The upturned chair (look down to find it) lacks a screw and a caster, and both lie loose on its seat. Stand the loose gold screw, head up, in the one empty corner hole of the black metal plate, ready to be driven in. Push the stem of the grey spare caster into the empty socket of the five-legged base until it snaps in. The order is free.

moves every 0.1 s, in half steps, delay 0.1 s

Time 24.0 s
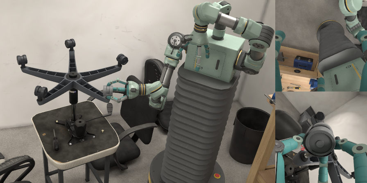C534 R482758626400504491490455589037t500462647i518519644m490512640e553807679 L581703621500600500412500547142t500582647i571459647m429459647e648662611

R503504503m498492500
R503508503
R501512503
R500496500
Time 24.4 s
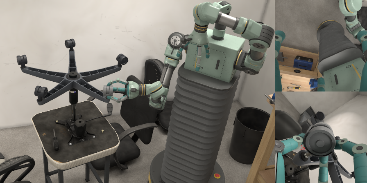C534 R483759627400503491491455589037t500462647i518519644m491512641e553807679 L581702621500600500412500547142t500582647i571459647m429459647e648662611

Ri492481493m495492500
hold
R499496502
hold
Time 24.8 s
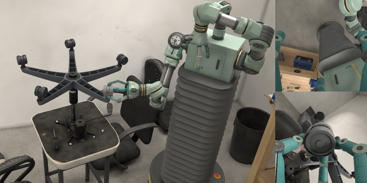C534 R482758626400503491490455589037t500462647i518519644m491512641e553807679 L581703621500600500412500547142t500582647i571459647m429459647e648662611

hold
R503498503
hold
hold
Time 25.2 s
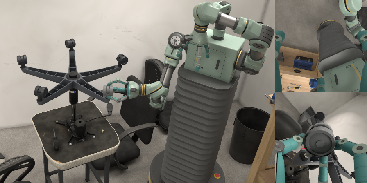C534 R482758626400504491490455589037t500462647i518519644m490512641e554807679 L581702621500600500412500547142t500582647i571459647m429459647e648662611

R501500503
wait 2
R502496501
R499496502
Ri492481494m495492501
R503494503
R505494504
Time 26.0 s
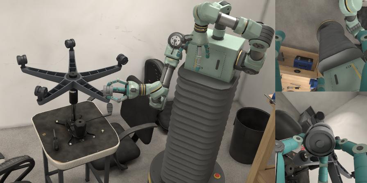C534 R482758626400504491490455589037t500462647i517520644m490512641e554807679 L581703621500600500412500547142t500582647i571459647m429459647e648662611

R506496502
R504498501t501522493i495482495m495494500
R504500501t501521493i497482495
R504502501t500520494i498483496m493495501
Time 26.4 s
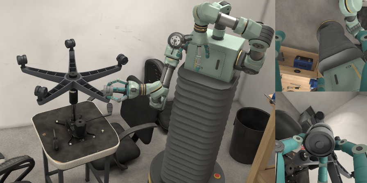C534 R482758627400504491491455589037t500462647i516520644m489512641e554807679 L581702621500600500412500547142t500582647i571459647m429459647e648662611

Ri497482496m494494501
R502500501t500522494i493486495m502494498
R502498501t500522493i492485494m503493497
R502500501
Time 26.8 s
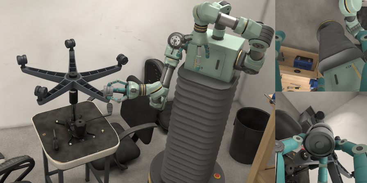C534 R482759627400504491490455589038t500462647i516520643m489512641e554807679 L581702621500600500412500547142t500582647i571459647m429459647e648662611

Ri494485495m501494498
R502502501
R502502501501500503500t500520494i495485496m500494499
R502502501
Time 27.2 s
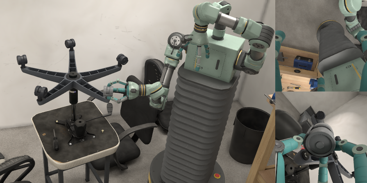C534 R482760627400503491491455589037t500462647i516520643m489512641e554808680 L581702621500600500412500547142t500582647i571459647m429459647e648662611

R504502501
hold
R504502501
R501502503501502503500
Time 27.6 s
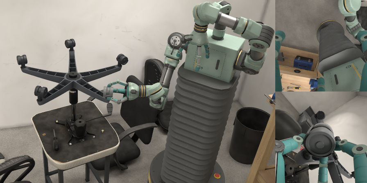C534 R482760627400503491491454588038t500462647i516520643m489512641e554808680 L581702621500600500412500547142t500582647i571459647m429459647e648662611

R501502503
R501502503
R502502501
R504502501i496485496m499494499
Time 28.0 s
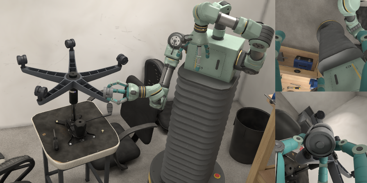C534 R482761627400502492492454588038t500462647i516520643m489512641e554808681 L581702621500600500412500547142t500582647i571459647m429459647e648662611

R504502501
hold
R501502503
Ri495484496
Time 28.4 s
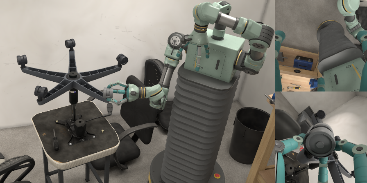C534 R482762627400502492492454588038t500462647i516520643m489512641e554809682 L581702621500600500412500547142t500582647i571459647m429459647e648662611

R501502503
R502502501
R504502501499500502500
R504502501
